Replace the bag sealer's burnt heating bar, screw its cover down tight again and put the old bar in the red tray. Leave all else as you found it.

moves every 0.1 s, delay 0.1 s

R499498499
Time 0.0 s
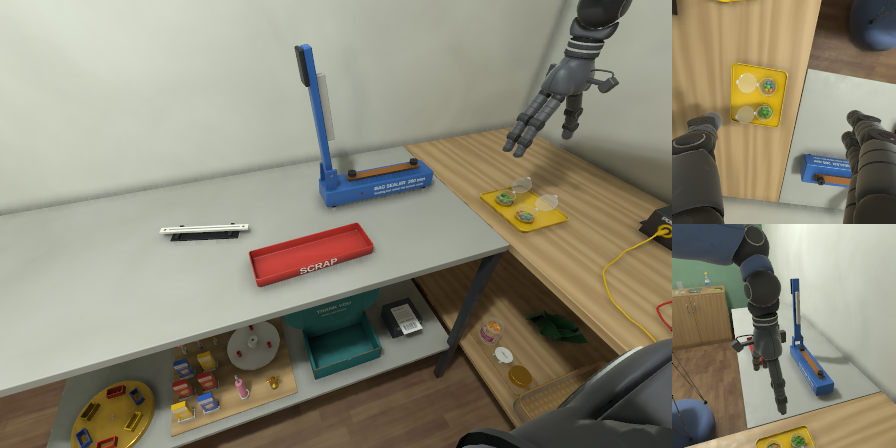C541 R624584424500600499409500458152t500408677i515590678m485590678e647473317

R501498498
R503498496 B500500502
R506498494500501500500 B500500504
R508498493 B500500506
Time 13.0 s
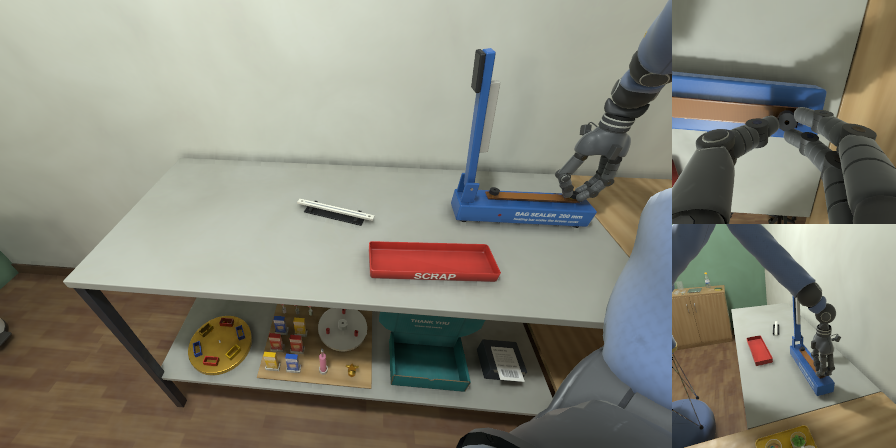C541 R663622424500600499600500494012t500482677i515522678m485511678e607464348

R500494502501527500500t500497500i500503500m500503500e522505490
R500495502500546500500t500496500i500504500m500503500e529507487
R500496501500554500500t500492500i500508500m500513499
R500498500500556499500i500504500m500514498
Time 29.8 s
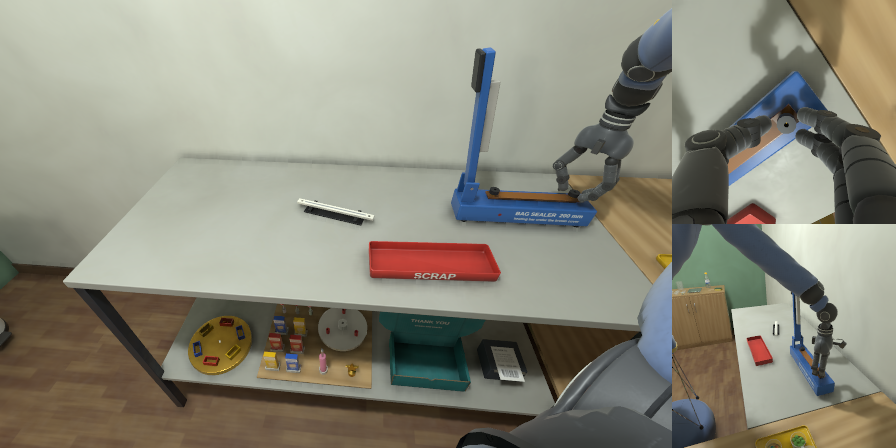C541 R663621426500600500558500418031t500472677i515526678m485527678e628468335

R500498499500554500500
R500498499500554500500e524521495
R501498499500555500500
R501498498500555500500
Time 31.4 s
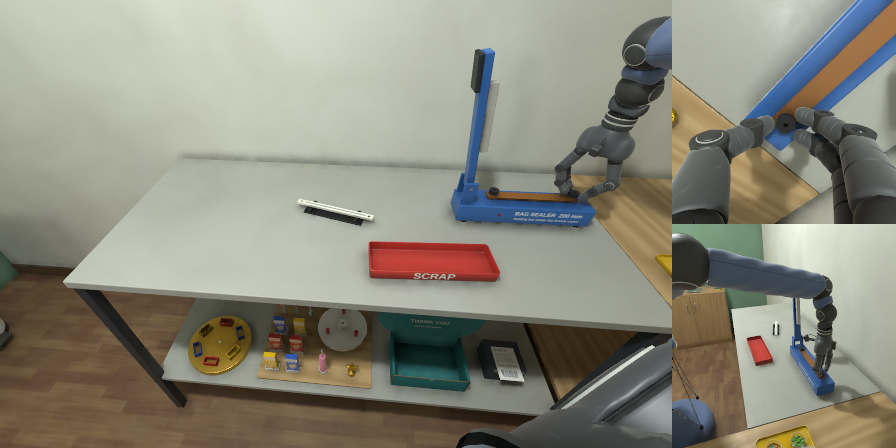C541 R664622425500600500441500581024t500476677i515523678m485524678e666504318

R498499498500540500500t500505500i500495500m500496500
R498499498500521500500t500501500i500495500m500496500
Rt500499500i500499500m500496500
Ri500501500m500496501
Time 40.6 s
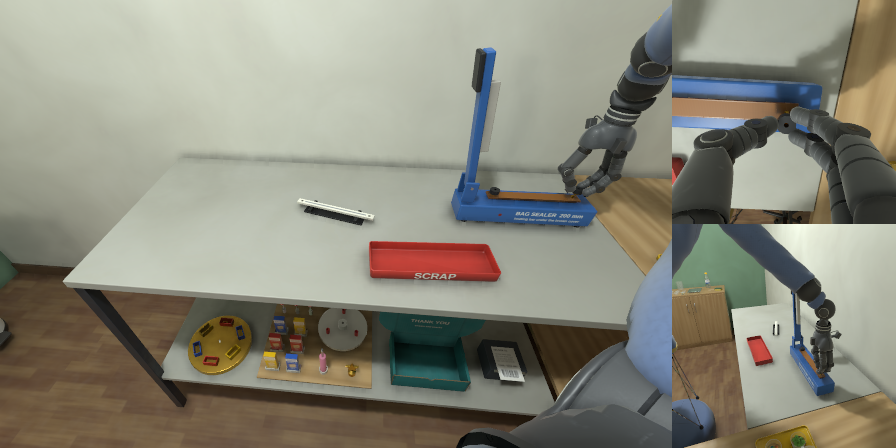C541 R663618423500600500600500490013t500481676i515517678m485517677e619462337

hold
hold
R500498499
hold
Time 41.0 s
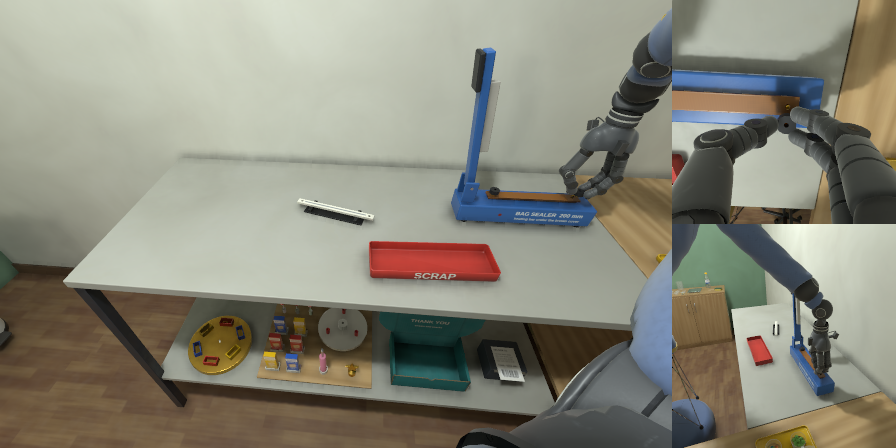C541 R662618421500600500600500490013t500481676i515517678m485517677e620461335

hold
R500492491e510502495
R501487482e517498482
R502485471e524496471
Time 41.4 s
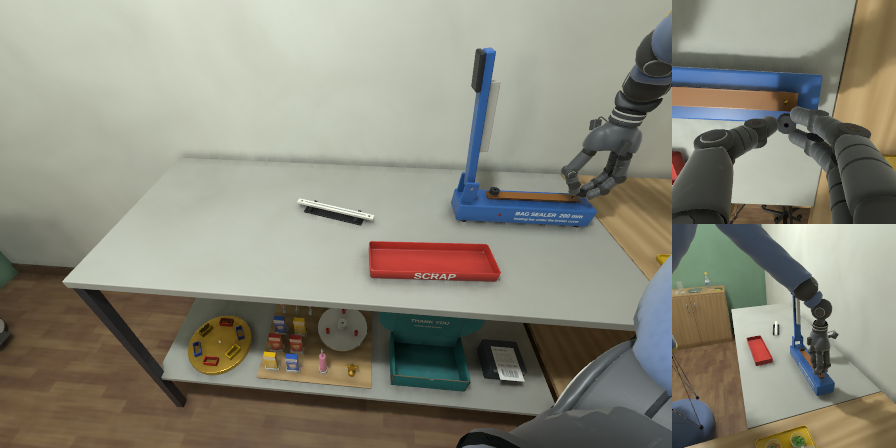C541 R663617418500600500600500490013t500481676i515517678m485517677e621461333

R504486462e523494467
R504491458e525496466
R503499459e522500471
R503510463e517504483
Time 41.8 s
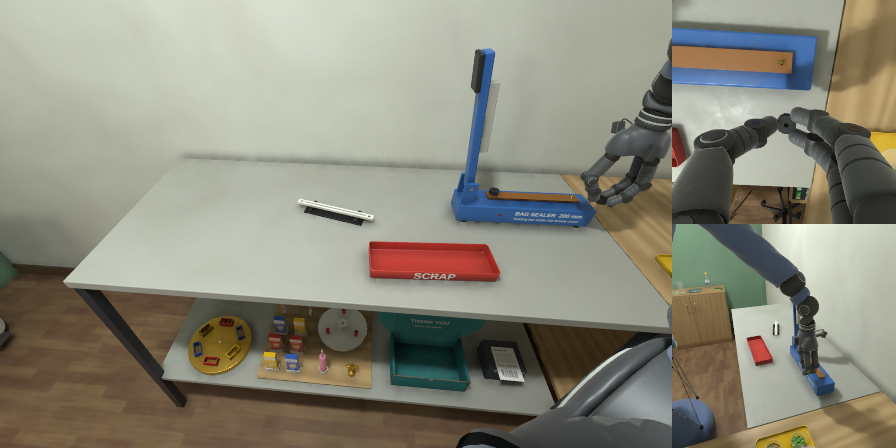C540 R664613403500600501600500490013t500481676i515517678m485517677e630456317

R503519470
R501529481
R500536490499500500500
R500538496
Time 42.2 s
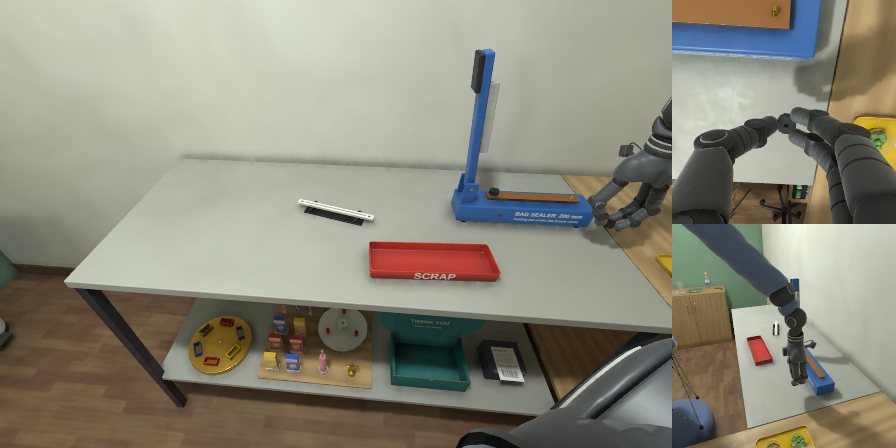C540 R665623393500600500600500490013t500481676i515517678m485517677e636458311

R500536498
R500528499
R500518499
R499512498
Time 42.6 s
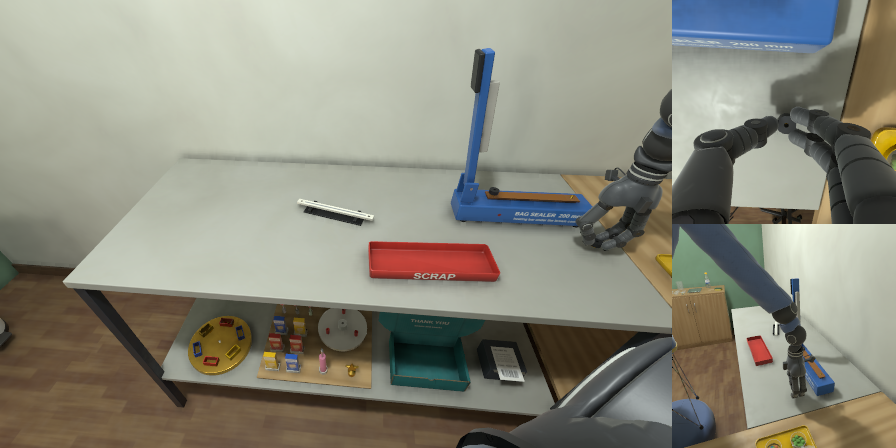C541 R665638392500600499600500490013t500481676i515517678m485517677e641467317

R499508499t500506497i500494497m500496499
R499504499501503500500t500502499i500498499m500499500
R500501499500505500500t500499500i500501500m500501500
Rt500498500i500502500m500502500
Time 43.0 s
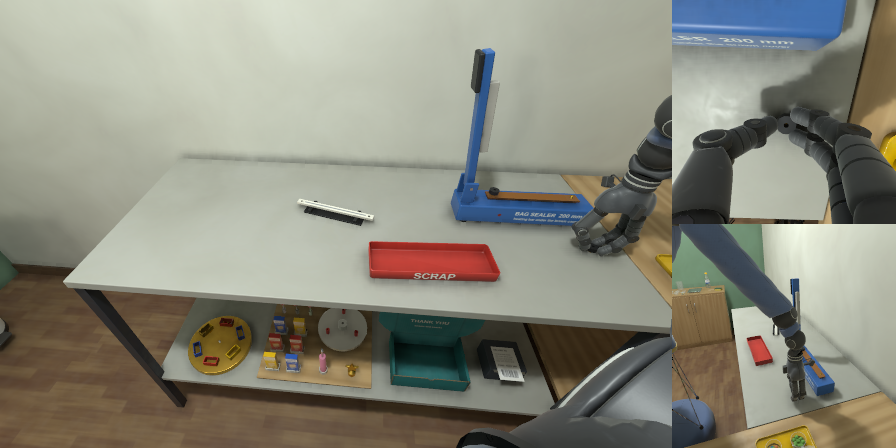C541 R665641392500600500599500487014t500481676i515517678m485517678e644470318

R499499499500501500500t500497500i500504500m500504500
Rt500496500i500505500m500505500
Rt500489500i500512500m500512500
Rm500510500
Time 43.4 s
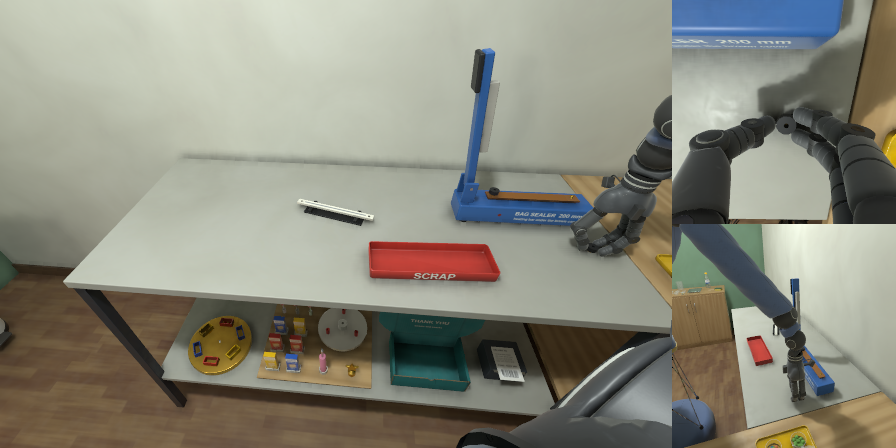C541 R665641392500600500599500486022t500477676i515522678m485521678e644470319

R500492499i500507500
R500483499
R499470498500504500500t500501500i500499500m500500501
R499458498500509500500i500499500
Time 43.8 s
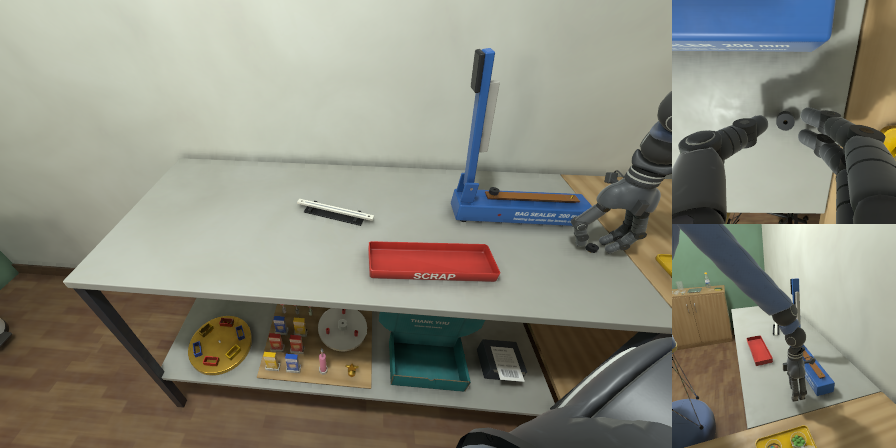C541 R665637392500600500599500485040t500468676i515530678m485530678e643468317

R499452500500515500500m500499500
R497454502500521500500
R494463505500527500500
R491473507500532501500
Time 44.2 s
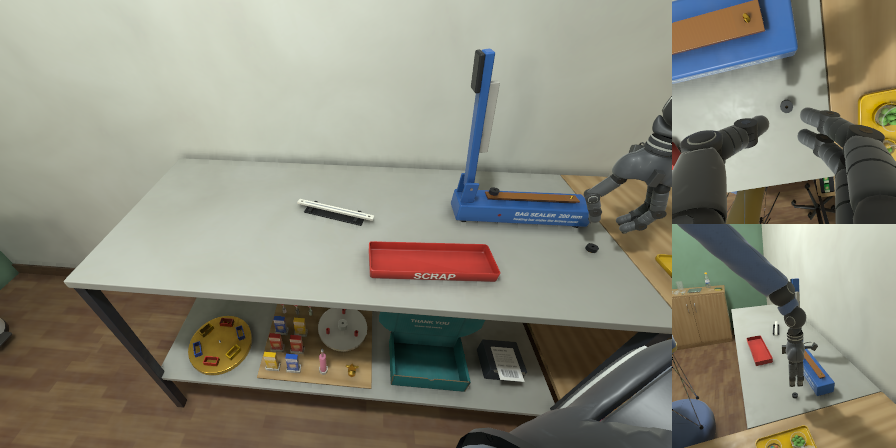C540 R665620393500600500593500465037t500469676i515529678m485529678e640459308

R489482509500535501500
R489488510499536501500
R488492511499536501500
R487495511500537501500
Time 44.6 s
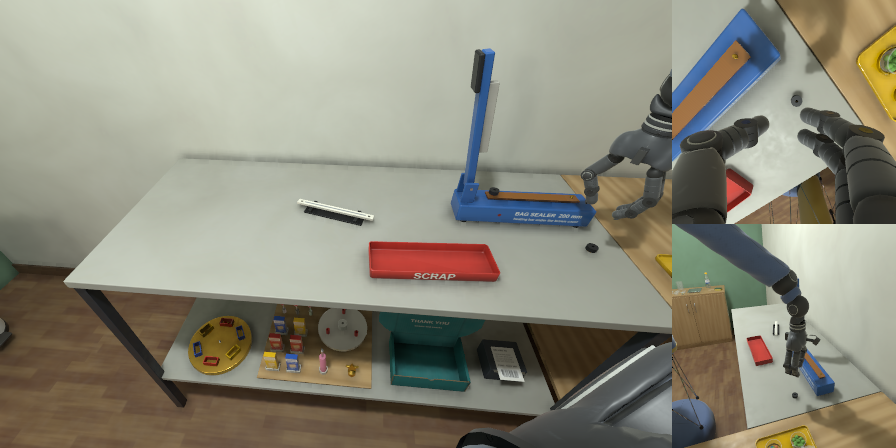C540 R660612398499600500559501419037t500470676i515529678m485529678e643460304

R486497511500538500500
R486497512499540500500
R485498514499542501500
R484499514500544501500
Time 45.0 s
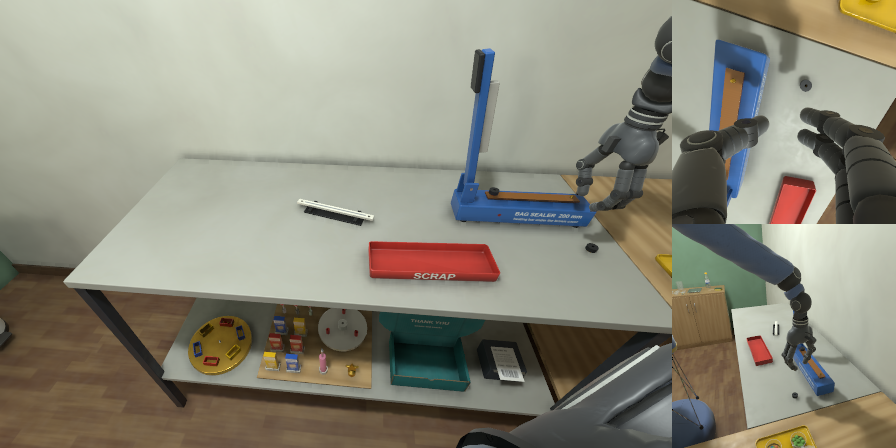C540 R655611403499600500505500400037t500470676i515529678m485529678e649466304

R484499514499545501500
R484498514499546501500
R484498514499546501500e511524514
R483498514499545501500
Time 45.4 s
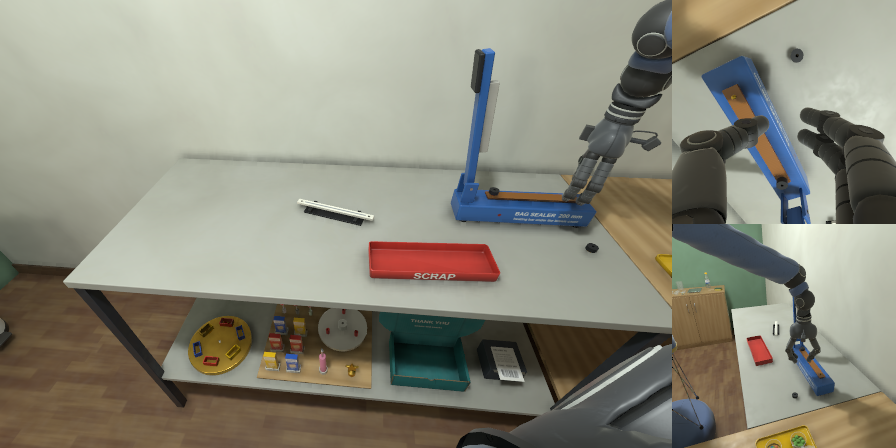C540 R649611409498600500448499415037t500470676i515529678m485529678e655476307

R483498514499545501500
R484499514499546501500
R485499514498546501500
R484499513498545501500
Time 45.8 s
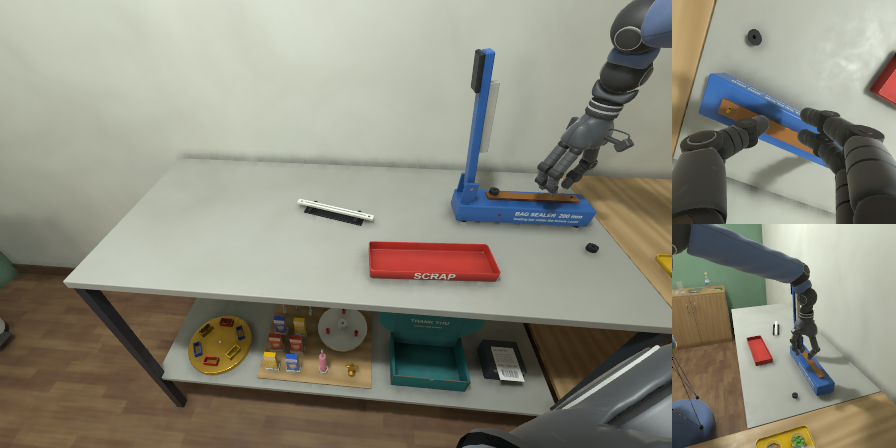C541 R642611416497600501406497467037t500470676i515529678m485529678e660485311

R483498514498545501500
R482498514498545501500e501521519
R479498514498545501500e499519520
R474499514498544501500e498519520
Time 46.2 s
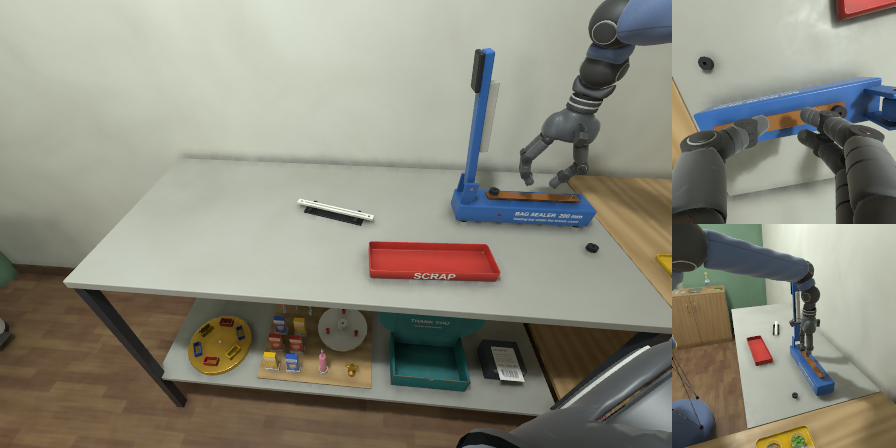C541 R635611422496600500406496533037t500470676i515529678m485529678e661494318

R468499513499539501500e491507521
R460499509499529500500e482493521
R459498506500517500500e483492519
R467498502500507501500e490498513
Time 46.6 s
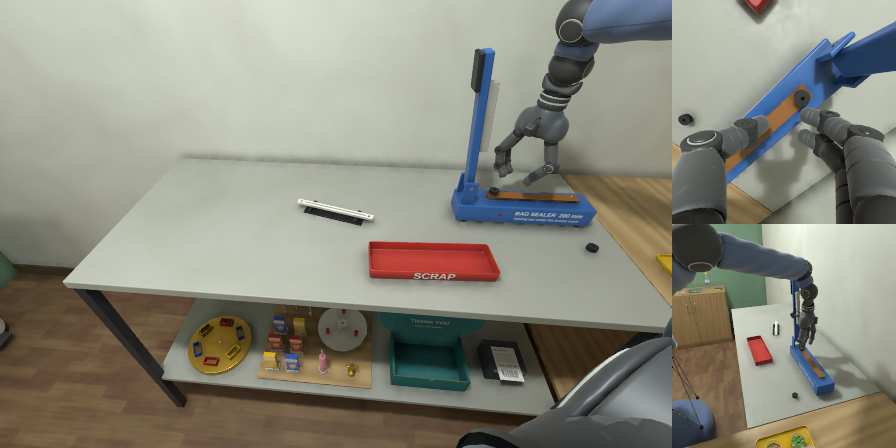C541 R619611428496600500440498580037t500470676i515529678m485529678e657495326

R481498500
hold
R498498499
hold
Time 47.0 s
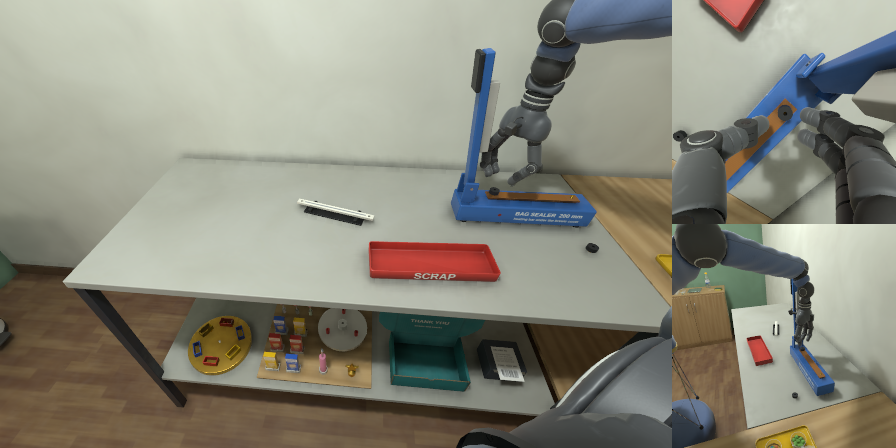C541 R612611429495600500443497582037t500470676i515529678m485529678e654494329

hold
R499507499t500504500i500496500m500496500
R499516499
R499518499t500499500i500500501m500500501
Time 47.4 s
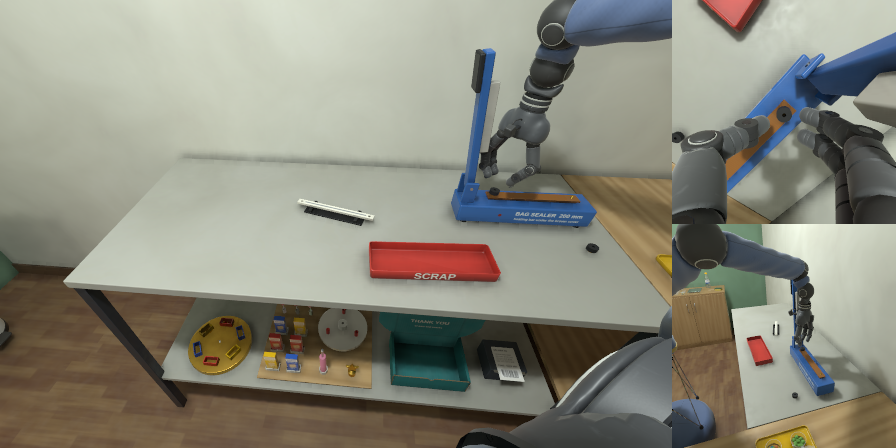C541 R612612429495600500443497582036t500470676i515529678m485529678e654495330

R499515499t500502500i500498500m500498500
R499512498t500502501i500497500m500497500
R499509498t500504501i500495500m500494500
R500505499t500504500i500495500m500495500
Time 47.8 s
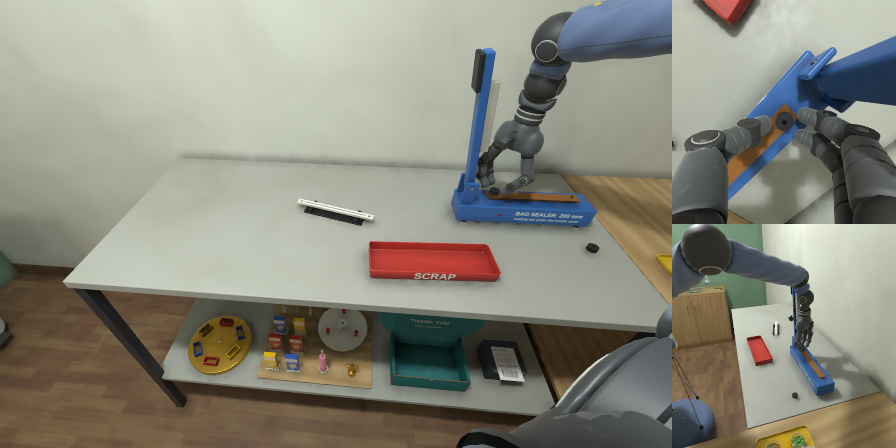C541 R612621429495600500443497582029t500474676i515525678m485525678e655498331

R500501499t500505500i500495500m500495500
Rt500505500i500495500m500495500
Rt500505500i500495500m500495500
Rt500499500i500495500m500495500
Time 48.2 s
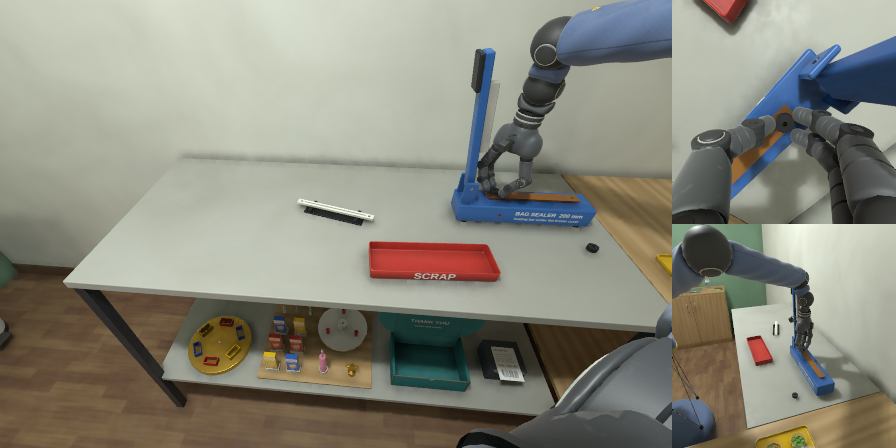C541 R612622429495600500443497582018t500478677i515519678m485519678e655499332

Rt500499500i500495500m500494500
Ri500494500m500500499
Rt500506498i500498499m500497499
R500498498500497500500t500511497i500496498m500495498
R500498498501480499500m500494498
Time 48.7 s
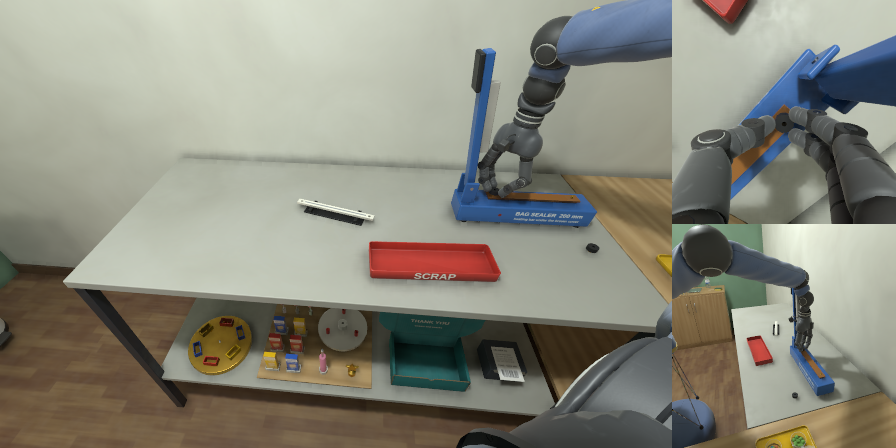C541 R612622429494600500443497582015t500478677i515516679m485517678e655499332

R499498499503461499500i500495498
R499498500503451500500i500493497m500493497
R499499500503449500500t500510496m500492497
R499499500503449500500t500511496i500492497e484481505
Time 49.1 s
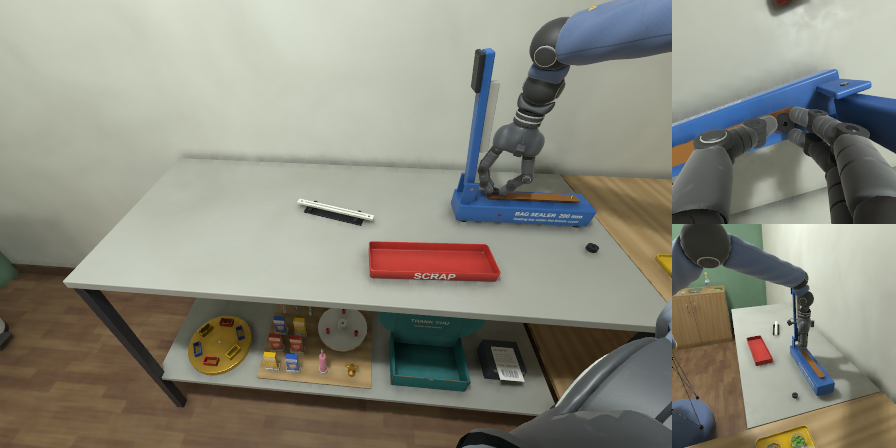C541 R612622430495600500407495538013t500480677i515516678m485516678e652494332

R499499500503448500500
R498499500503448500500
R498499501504448500500
R498499501504448500500
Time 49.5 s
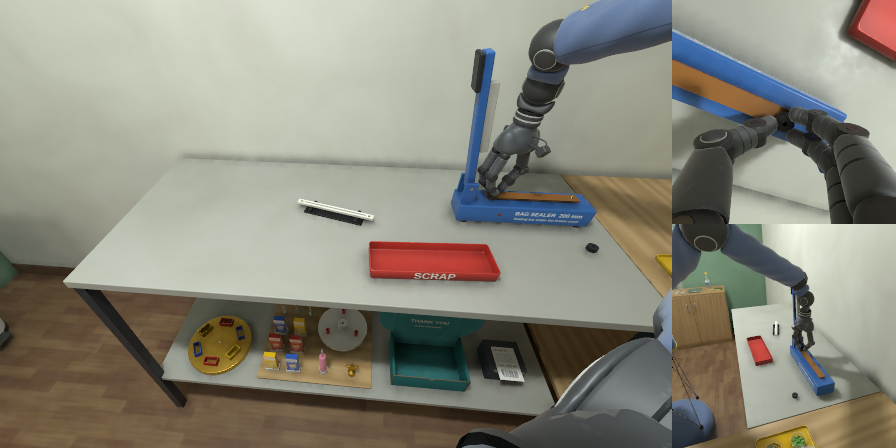C541 R612622430495600500404495471012t500480677i515515678m485514677e645485334

R498499500503448500500
R497499500503448499500e477482508
R497499500504448500500
R497499500504448500500
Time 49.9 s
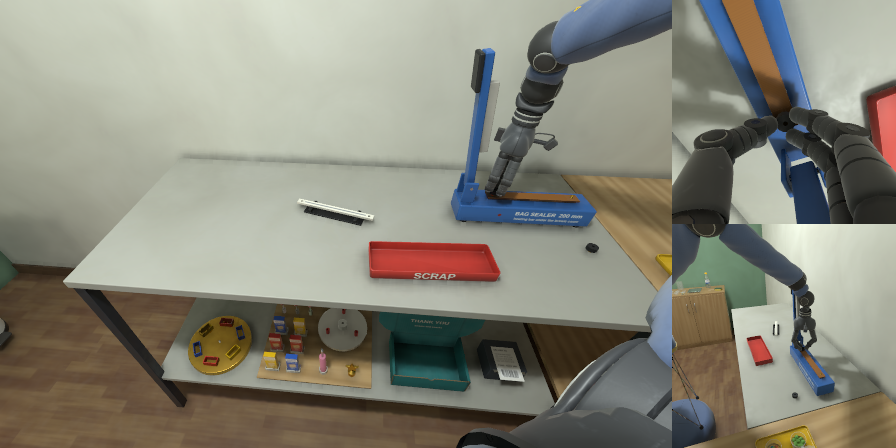C541 R612622430495600500461498408011t500481677i515516678m485513677e636476335

R497499500503448500500e476485509
R497499500503448500500
R496499500504448500500i500490497m500496499
R497500499504448500500
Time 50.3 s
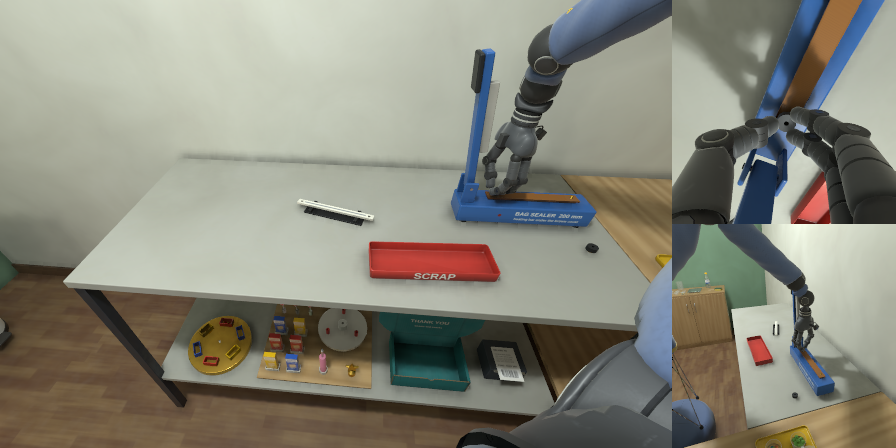C541 R612622431495600499527501404011t500482676i515517678m485514677e625468338

R497500499503451500500t500506497i500491497
R497500499502468501500t500502499i500493498m500498499
R498501499501487501500t500501500m500498500
hold
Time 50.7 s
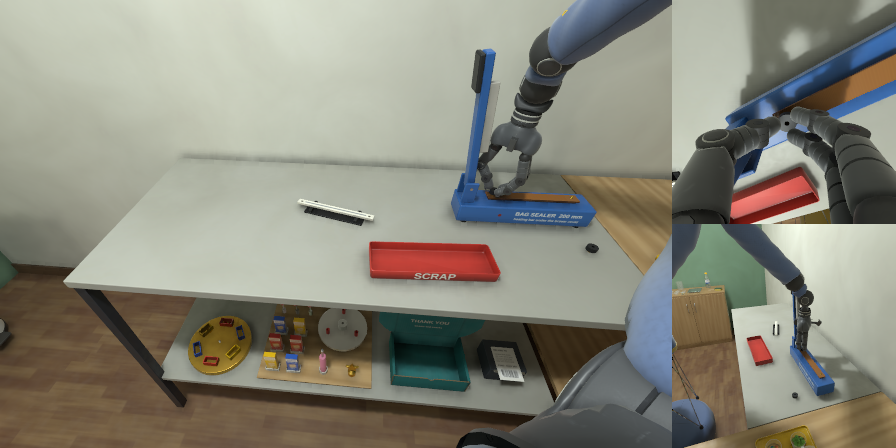C541 R611621430495600500581504442009t500484675i515517678m485515678e616462340

hold
R499498499500500500500
hold
R499499499t500501499m500498499
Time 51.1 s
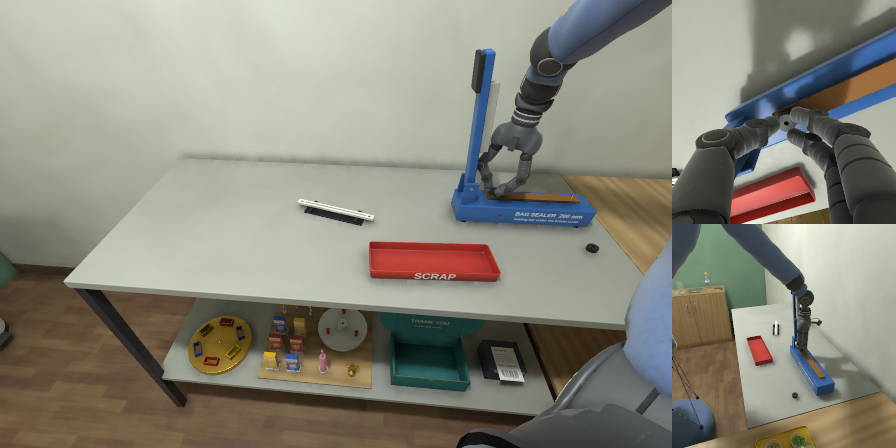C540 R611621430495600500582504443010t500483676i515517678m485515678e616462340

Rt500502499i500492497m500497499
R500498498500500500500
hold
R499498499i500494498
hold
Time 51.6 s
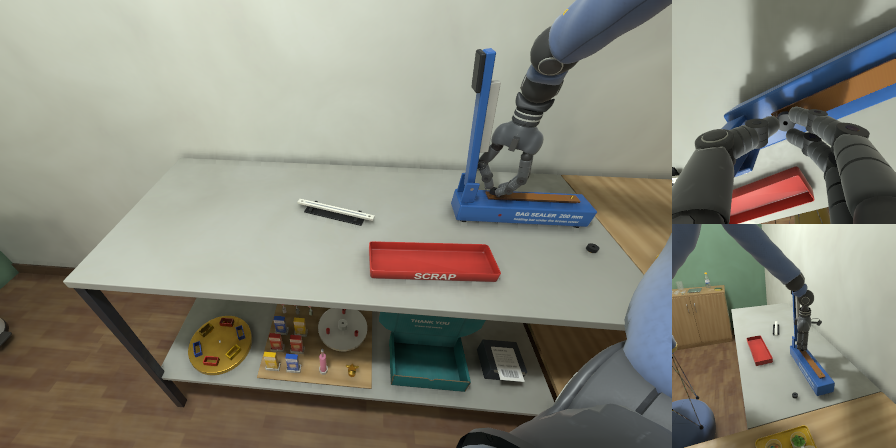C541 R612621430495600499582503443009t500483676i515515678m485514678e615462339

hold
R500498498
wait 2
R499499499
Ri500497499
R498500499501498500500t500501500i500499500
R496502500501495500500t500499500i500501500m500501500e508509504
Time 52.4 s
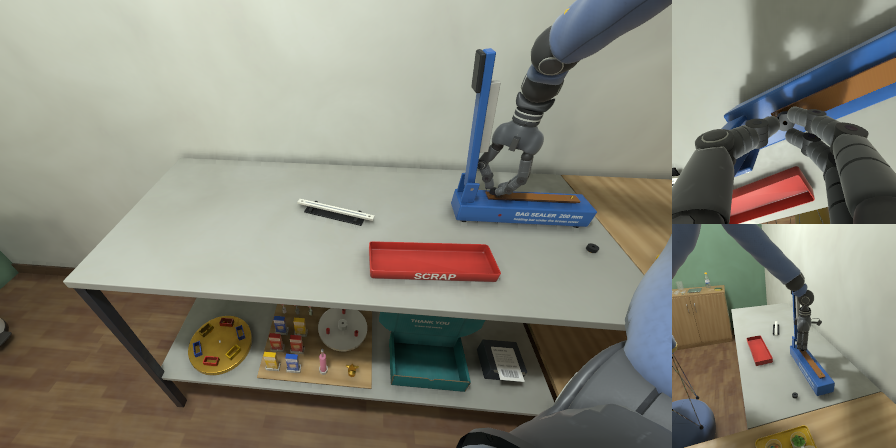C541 R612621430495600499582503443007t500483676i515514677m485513677e616462339

R496502500501498501500t500498500i500502500m500502500e514513503
R498502500500505501500t500496500i500502500m500503500e517514501
R499502500499520501500t500495500i500503500m500504500
R499502500498538500500t500491501i500510501m500512501
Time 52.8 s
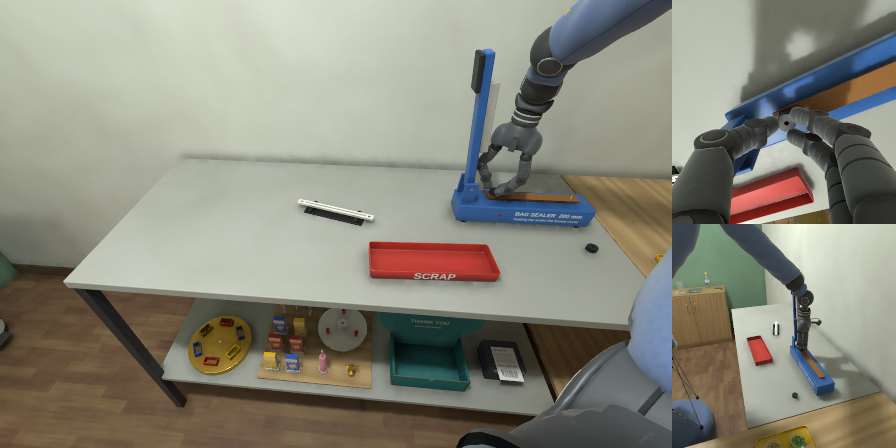C540 R611621430495600500582504443012t500482676i515516677m485515677e620464339

R499501499498549500500i500512501m500513501
R500500499498553501500i500512501m500512501
R501498498498553501500i500508500m500504500
R501498498497552500500t500499500i500501500m500499500
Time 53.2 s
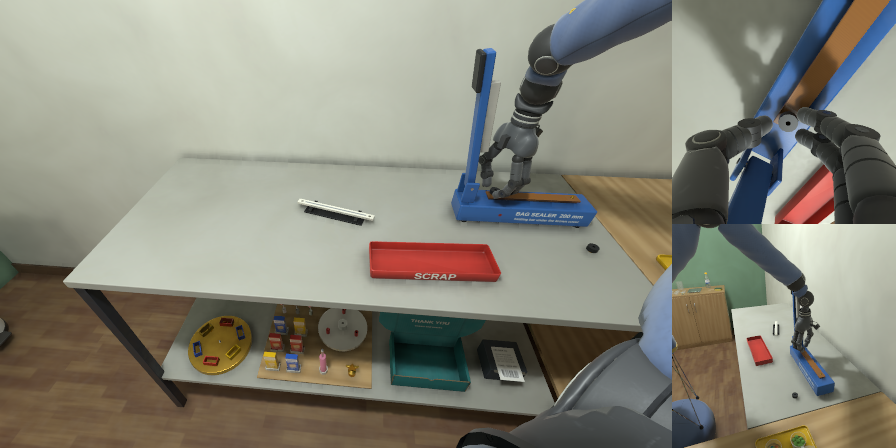C541 R611622430495600501530502405032t500473676i515527678m485528678e631471336

R500498498497551500500i500497500
R500498499497551500500
R501498499497552500500
R501499499497552500500
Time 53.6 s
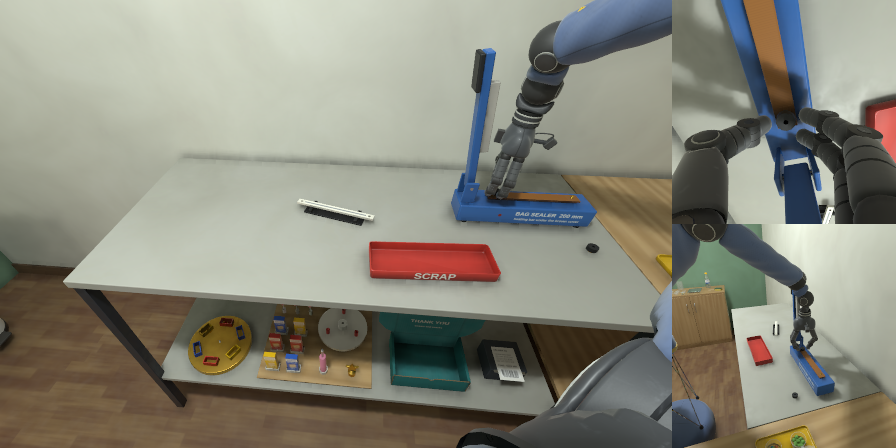C541 R612622430495600501455498410032t500472676i515528678m485527678e641480334

R500499498497552501500e516523501
R500499497497552500500
R499498497497551500500
R499498497497551500500t500501500i500499500m500498500
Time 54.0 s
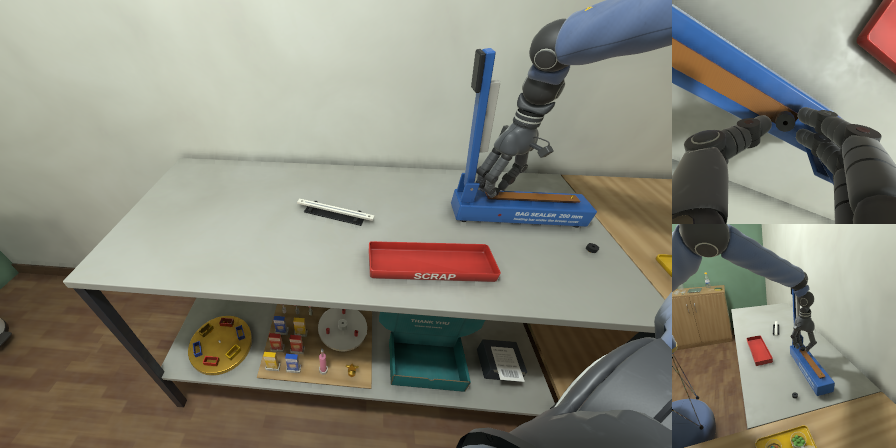C541 R612622430495600501405495468032t500472676i515527678m485527678e648489333

R500499497497551500500t500505500i500495500m500495500
R499499498497550500500m500495500
R499499498498549500500t500505500i500495500m500495500
R499499498498549501500t500505500i500495500m500495500
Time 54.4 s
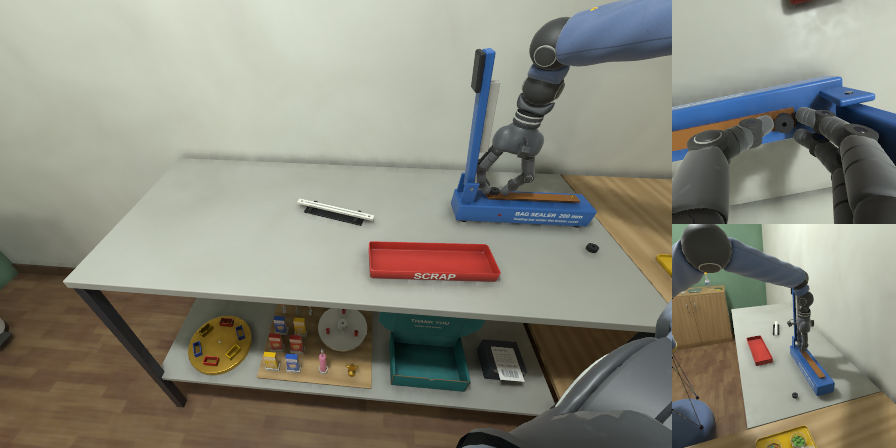C541 R612622430495600500409495542025t500476676i515523678m485523678e654498332

R499499498498539501500t500499500i500495500m500495500
R499499498499519500500t500498500i500495500m500495500
Rt500498500i500495500m500495500
Ri500495500m500495500
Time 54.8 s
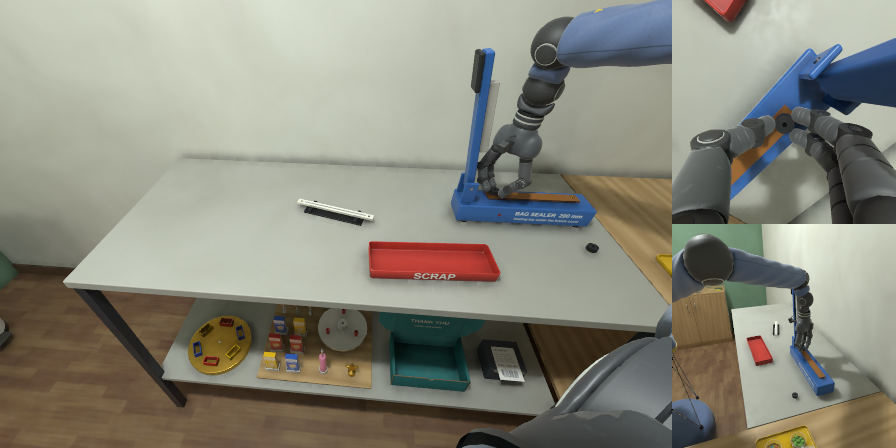C541 R612622429495600501443496582018t500477677i515519678m485518678e658504332

Ri500495500m500500499
Ri500495500
R500498499500489500500t500503499i500498499m500496499
R500498499501470500500t500507498i500496498m500493498
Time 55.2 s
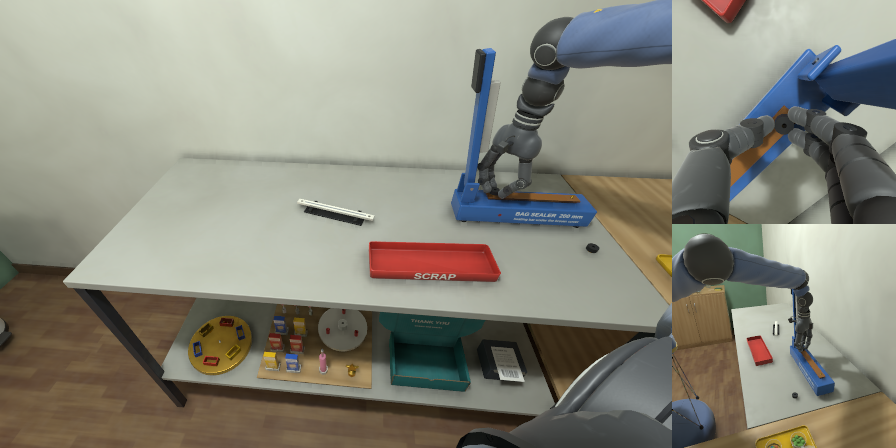C541 R612622429495600501443496582017t500476677i515514679m485517678e658504332

R500498499502456500500t500510496i500493496m500490497e489483503
R500498499503450499500t500510496i500491496
R500497500503449499500t500509497m500491497
R500497500503449500500
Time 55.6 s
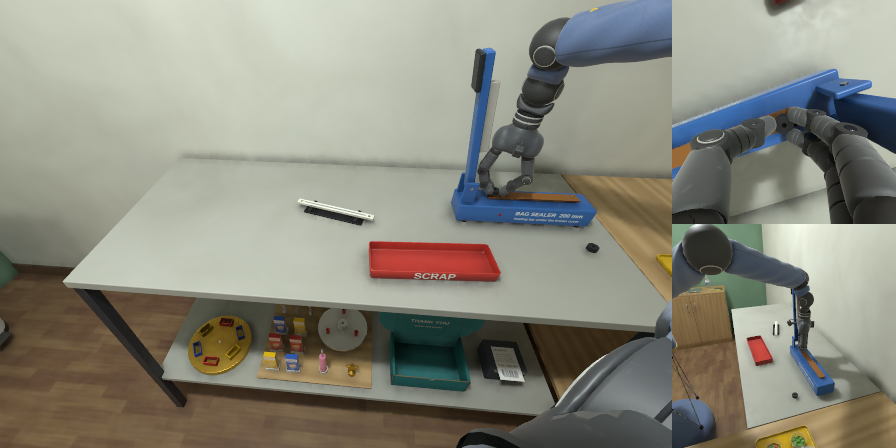C541 R612622429495600500408495538012t500479676i515514678m485514678e653497332

R500497500503449500500
R500497501504448500500
R499497501504448500500
R499497501503449500500
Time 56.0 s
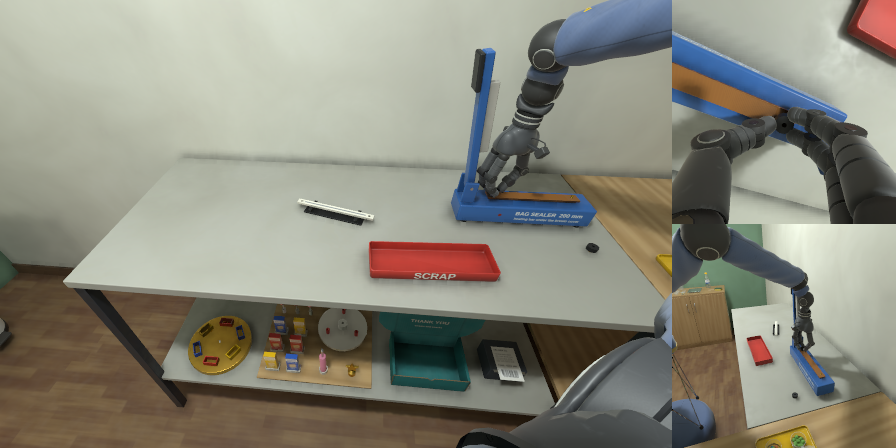C541 R612622430495600500407495463012t500479676i515514678m485514678e648489333

R498498502503449499500e479480508
R498497502504449499500
R498497501504449500500
R498498501503448500500
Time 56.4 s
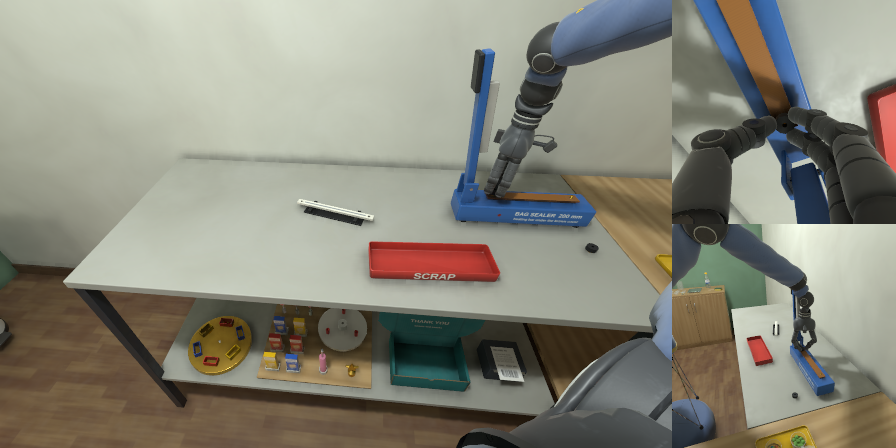C541 R612623430495600500458498409012t500479676i515514678m485514678e640480335

R497497501503448500500
R496497501504449500500
R496497500504449500500e476485507
R496497500504448500500e474485508
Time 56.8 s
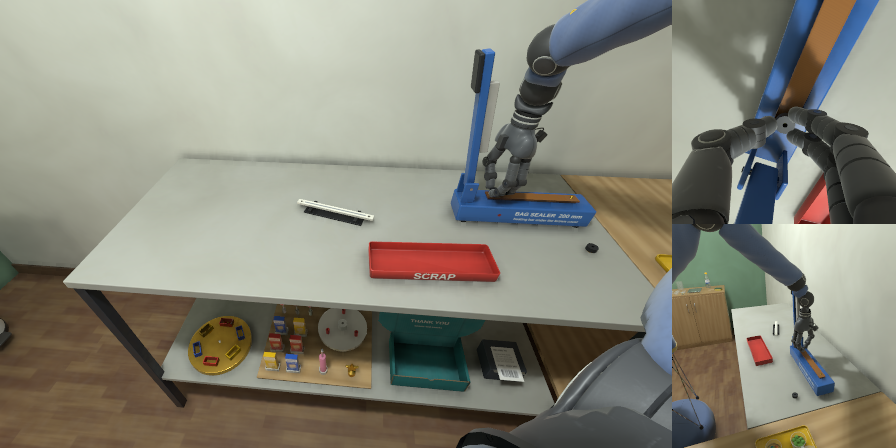C541 R612622430495600500533501406012t500480676i515515678m485515678e630472337

R496498500503457501500t500504498i500494498m500494498e482491507
R497498500502475501500t500501500i500499500m500499500e496501504
Rt500498500i500501500m500501500e508508502
R497497500501501501500t500497500i500502499m500502499e513511501
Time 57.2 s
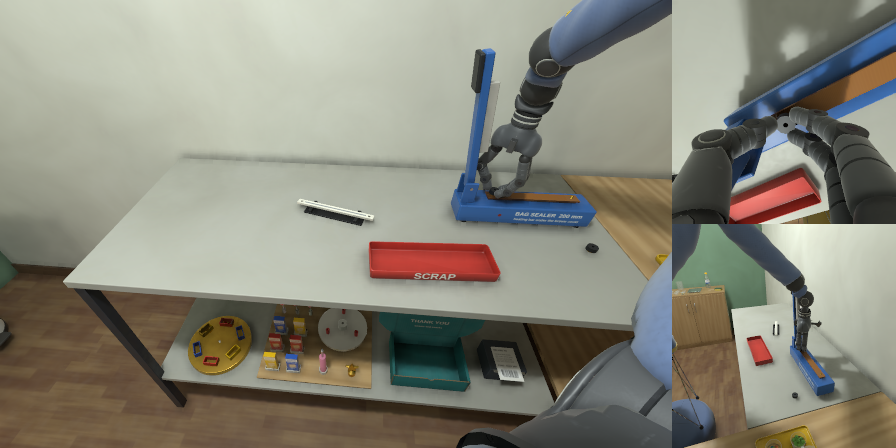C541 R612622430495600500580504440013t500480676i515516678m485516679e623466338

R498498500500513500500t500495500i500502499m500503499e517514500
R499499500498532500500t500492500i500508499m500508499
R499498499498546501500t500495501i500509500m500509500
R500498499498552501500i500509500m500508500
